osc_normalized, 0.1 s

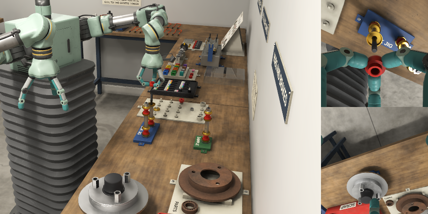R 383 -369 284, 0 0 -100, 55 84 0, 142, tips 0 -82 147, 71 41 147, -71 41 147. L 489 132 200, 0 0 -100, 97 -23 0, 21, tips 0 19 131, 16 -9 131, -15 -9 131. Base. Camera 1246 -1190 776, -43 81 -40, 87 49 3

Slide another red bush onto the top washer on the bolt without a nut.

[0.000, 0.000, 0.000, 0.000, 0.000, 0.000, -1.00, 0.000, 0.000, 0.000, 0.000, 0.000, 0.000, 0.000, 0.000, 0.000, 0.000, -0.001, -0.045, 0.000, 0.000, 0.000, 0.91, 0.000, 0.000, 0.000, 0.000, 0.000, 0.000, 0.000, 0.000, 0.000, 0.000, 0.000, 0.000]
